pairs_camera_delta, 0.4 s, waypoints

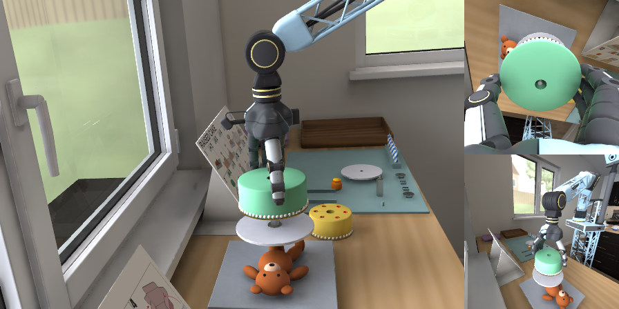R 88 54 1078, 8 95 31, -6 -30 95, 148, tips 0 -89 176, 30 77 178, 0 82 178, -30 76 178. Camera 1398, -9 -95 -31

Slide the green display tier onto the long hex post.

position x=+3 y=+35 z=+12 rotation rx=+0.0 ry=+0.0 rz=+0.1 grip=-15 thumb thumb_x=+0 thumb_y=+14 thumb_z=+4 index index_x=+0 index_y=-6 index_z=+1 middle middle_x=+0 middle_y=-14 middle_z=+3 ring ring_x=+0 ring_y=-9 ring_z=+2
